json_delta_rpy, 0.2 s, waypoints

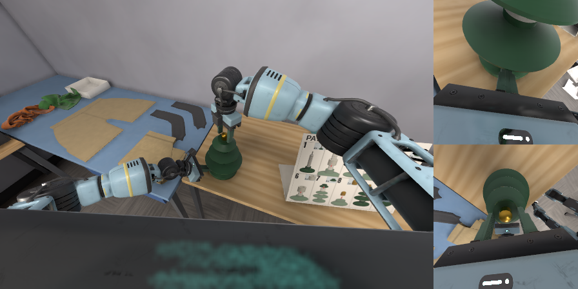R 505 -7 1032, 2 -1 -100, -79 -62 -1, 50. L 475 55 829, 39 -73 -56, -88 -47 0, 0. Base. Head 3 49. Camera 101 4 1432, 66 3 -75, 5 -100 0

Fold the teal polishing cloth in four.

{"right": {"position": {"x": 0.4, "y": -0.2, "z": 25.0}, "rotation": {"roll": 0.1, "pitch": 0.1, "yaw": 0.9}}, "left": {"position": {"x": -4.0, "y": 6.4, "z": 3.9}, "rotation": {"roll": 0.6, "pitch": 0.6, "yaw": 0.0}}, "base": {"forward": 0.0, "left": 0.2, "turn_left": 0.0}, "head": {"pan": -0.2, "tilt": 0.0}}
